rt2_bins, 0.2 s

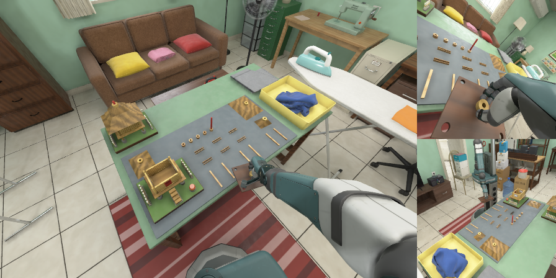R 235 453 148, 0 0 -100, 39 92 0, 19, tips 15 30 124, 24 64 125, 6 64 125. Base. Head 72 54. Camera -38 242 803, 19 55 -81, 95 -32 0

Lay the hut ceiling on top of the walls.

0 128 128 128 128 128 128 243 128 128 128 128 128 128 128 128 128 81 128 131 128 128
